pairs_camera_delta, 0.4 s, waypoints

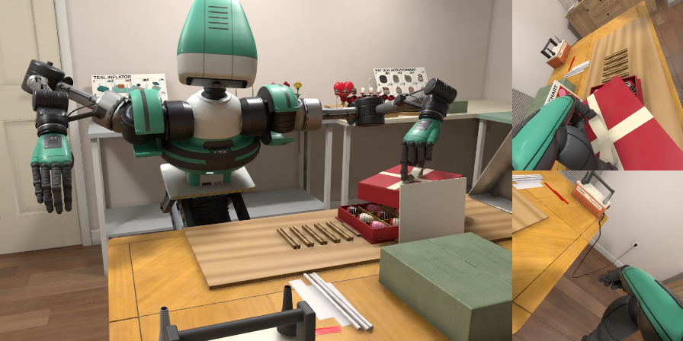R -406 58 978, 1 97 25, 34 24 -91, 96, tips 15 -12 123, 21 106 124, 4 106 125, -13 107 122, -28 104 102. L 399 3 1172, 2 97 25, 68 -20 71, 56, tips 15 2 125, 15 -93 127, 6 -45 63, -10 -42 56, -22 -42 51. Base. Camera 435, -1 -97 -25

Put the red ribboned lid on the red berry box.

R: position x=+0 y=+0 z=+0 | L: position x=-49 y=+17 z=-47 rotation rx=+0.2 ry=+24.5 rz=+6.9 grip=-15 thumb thumb_x=+1 thumb_y=-15 thumb_z=+1 index index_x=+0 index_y=+8 index_z=+1 middle middle_x=+0 middle_y=+0 middle_z=+0 ring ring_x=+0 ring_y=-1 ring_z=-1 little little_x=+1 little_y=+0 little_z=+1 | base forward=+0 left=+0 turn_left=+0.0
